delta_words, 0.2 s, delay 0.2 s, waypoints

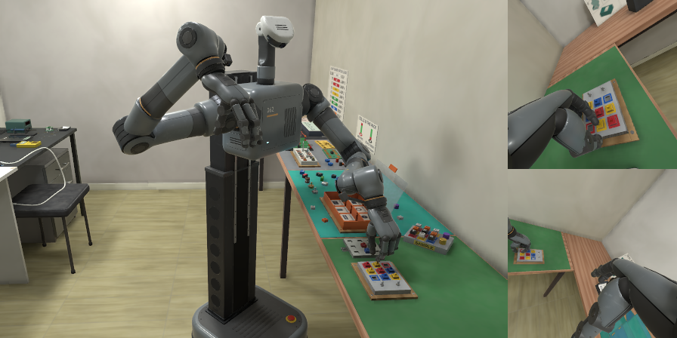R -35 209 808, 0 100 0, 74 0 -67, 96, tips 17 -13 122, 29 106 123, 6 107 125, -18 107 121. L 374 593 944, -1 100 8, -41 -8 91, 7, tips 17 -29 123, 25 -61 124, 6 -43 74, -13 -40 67. Base. Camera 644, 1 34 94, 100 -2 0

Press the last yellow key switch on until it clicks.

R right 1 down 1 near 2 tipaway 0 L left 2 down 14 away 4 tipaway 1 open 2t500500500i501494502m500500500r500500500 B500500500
